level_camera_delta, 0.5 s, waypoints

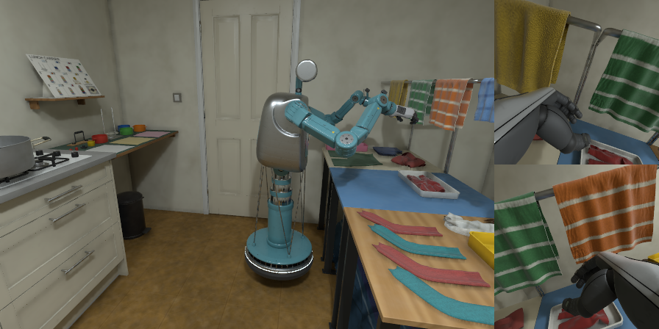R 809 178 1371, 53 54 65, 78 0 -63, 32, tips 15 23 125, 21 70 125, 4 70 126. L 865 176 1667, 26 54 -80, -95 0 -31, 31, tips 15 -24 124, 21 -71 125, 4 -70 125. Base. Camera 1322, 0 29 96, 100 0 0

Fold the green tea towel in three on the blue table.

R551395494520505483499t500500500i500500501m500500500 L551392489476497492501t500500500i500500500m500500500 B500500500
